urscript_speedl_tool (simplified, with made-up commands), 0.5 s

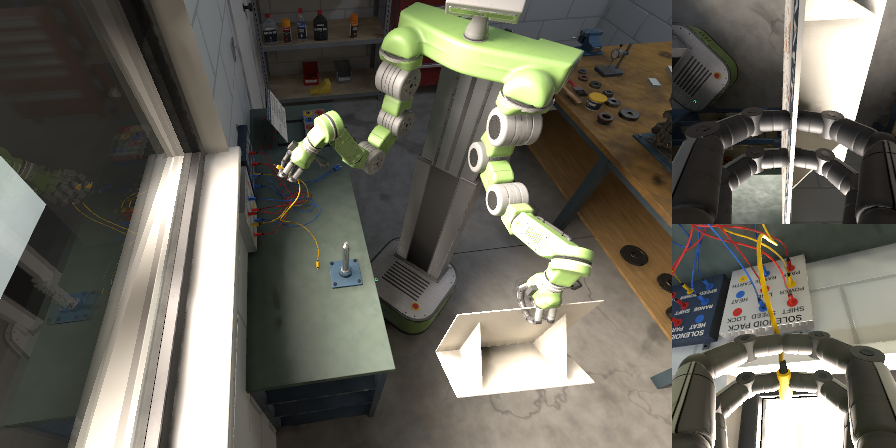R -180 858 914, -62 79 5, -8 0 -100, 0, tips 18 -6 129, 18 5 130, -18 10 129, -18 -10 129. L 544 970 464, 0 100 -1, 10 -1 -100, 0, tips 18 13 129, 18 -2 128, -18 -2 129, -18 13 129. Base. Camera 1250, -1 78 63, 100 1 0

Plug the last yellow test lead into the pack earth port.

right: speedl(in_tool([0.098, -0.126, 0.226, -0.11, 0.87, -0.26]), a=5)
right: rq_move(255)
right: set_thumb([0.000, 0.000, 0.000])
right: set_index([0.000, 0.000, 0.000])
right: set_middle([0.000, 0.000, 0.000])
right: set_ring([0.000, 0.000, 0.000])
left: speedl(in_tool([0.000, -0.001, -0.001, 0.00, 0.00, 0.00]), a=5)
left: rq_move(255)
left: set_thumb([0.000, 0.000, 0.000])
left: set_index([0.000, 0.000, 0.000])
left: set_middle([0.000, 0.000, 0.000])
left: set_ring([0.000, 0.000, 0.000])
set_base([0.000, 0.000, 0.000])
